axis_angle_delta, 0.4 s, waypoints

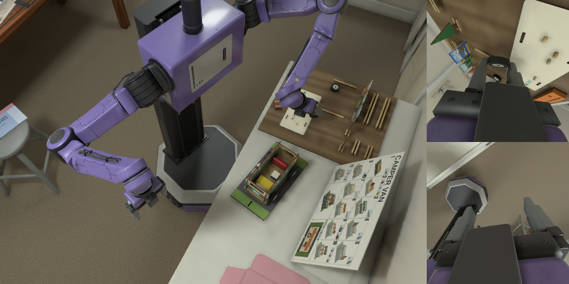R 329 -460 231, 0 0 -100, 0 -100 0, 94. L 429 261 68, 30 57 -77, -89 -13 -44, 39. Base. Camera 765 -580 1298, -37 33 -87, 70 71 -3

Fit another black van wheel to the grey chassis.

right position: 0.0 0.0 0.0
left position: -3.8 -11.5 -0.2; rotation: -0.59 -0.61 0.53 30.9; gripper: 2.9
base: 0.0 0.0 0.0
